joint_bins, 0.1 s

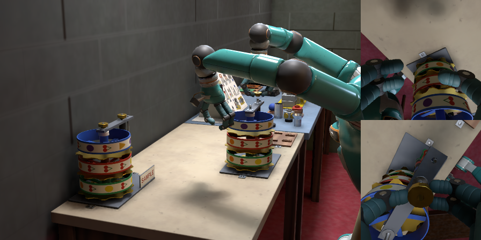R joints 142 42 -77 89 116 -101 -133, 451 6 244, 0 -6 -100, -83 -55 3, 21, tips 0 -21 130, 12 18 130, -12 16 130. L joints 143 87 -104 85 -53 96 -7, 506 329 204, -14 -22 -96, 84 -55 0, 41, tips 0 29 130, 12 -28 131, -12 -28 131. Torso joints 365. Base. Camera 82 1750 597, 35 -90 -24, -93 -36 -1

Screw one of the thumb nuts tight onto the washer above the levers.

127 128 128 129 127 129 129 11 128 128 128 128 128 128 128 128 128 128 128 128 128 128 128 128 82 128 128 128 128 128 128 128 128 128 128 128 128 128
